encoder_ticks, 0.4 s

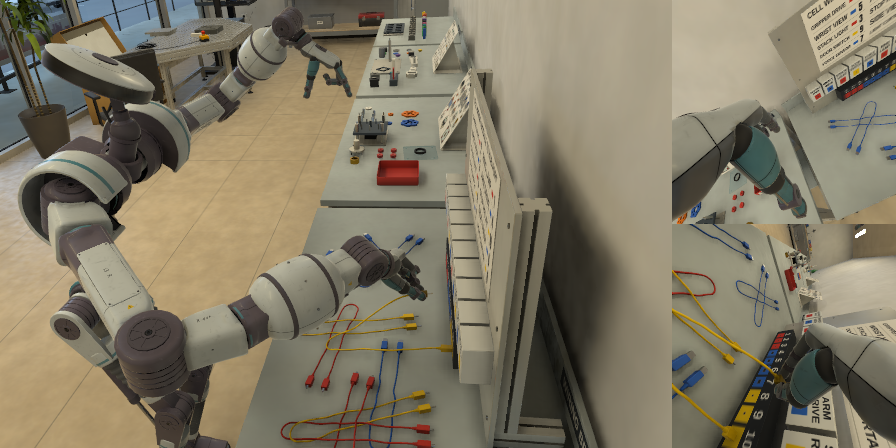R joints 95 48 -76 95 91 -38 -68, 843 -123 1019, 64 9 -76, -7 100 6, 1, tips 21 42 153, 24 72 155, 9 56 79. L joints 39 82 24 113 84 -95 20, 538 549 1310, 0 0 -100, -100 0 0, 85, tips 21 14 152, 22 -129 153, 8 -54 93. Torso joints 481. Base. Camera 836 -1181 1830, -15 85 -50, 99 14 -6
3127,2599,1187,3133,3088,1619,1277,1,21,42,153,24,72,155,9,56,79,2494,2978,2319,3338,3005,962,2276,85,21,14,152,22,-129,153,8,-54,93,481,0,0,2048

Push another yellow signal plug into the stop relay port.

3135,2653,1213,3124,3125,1592,1257,0,24,51,151,26,63,152,9,56,79,2493,2980,2316,3336,3005,964,2275,85,21,14,152,22,-129,153,8,-54,93,481,0,0,2048
